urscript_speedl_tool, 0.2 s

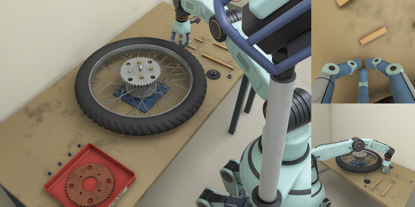R 115 1054 1312, 1 100 1, -10 1 -99, 9, tips 0 -12 146, 11 6 146, -11 7 146. Base. Camera 1083, -1 75 66, 100 1 0

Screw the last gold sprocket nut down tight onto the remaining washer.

speedl(in_tool([-0.013, 0.023, -0.199, 0.00, 0.00, -0.02]), a=5)
rq_move(255)
set_thumb([0.000, 0.000, 0.000])
set_index([0.000, 0.000, 0.000])
set_middle([0.000, 0.000, 0.000])
set_base([0.000, 0.000, 0.00])
